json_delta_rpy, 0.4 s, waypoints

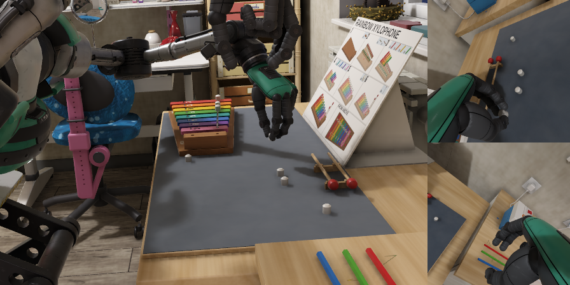R 505 -261 298, 0 0 -100, 100 0 0, 36, tips 15 21 124, 24 73 125, 6 72 125, -10 40 66, -21 39 60. L 584 157 80, 0 -1 -100, -58 82 -1, 6, tips 15 -37 124, 24 -59 126, 6 -57 125, -9 -41 57, -22 -41 51. Camera 434 -939 403, 3 96 -29, 100 -4 -5

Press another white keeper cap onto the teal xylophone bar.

{"right": {"position": {"x": -0.5, "y": 0.4, "z": 0.3}, "thumb": {"thumb_x": 0.0, "thumb_y": 0.5, "thumb_z": 0.2}, "index": {"index_x": 0.0, "index_y": -0.6, "index_z": 0.1}, "middle": {"middle_x": 0.0, "middle_y": -0.3, "middle_z": 0.2}, "ring": {"ring_x": 0.0, "ring_y": 0.0, "ring_z": -0.4}, "little": {"little_x": 0.4, "little_y": 0.2, "little_z": 0.2}}, "left": {"position": {"x": -34.0, "y": 94.8, "z": 20.0}, "rotation": {"roll": 0.2, "pitch": 0.0, "yaw": 29.0}, "grip": 0.00, "thumb": {"thumb_x": 1.1, "thumb_y": -11.5, "thumb_z": -3.7}, "index": {"index_x": -1.3, "index_y": 6.7, "index_z": -2.1}, "middle": {"middle_x": 0.0, "middle_y": 5.6, "middle_z": -2.2}, "ring": {"ring_x": -1.0, "ring_y": -0.9, "ring_z": -0.7}, "little": {"little_x": 0.4, "little_y": 0.4, "little_z": 0.5}}}
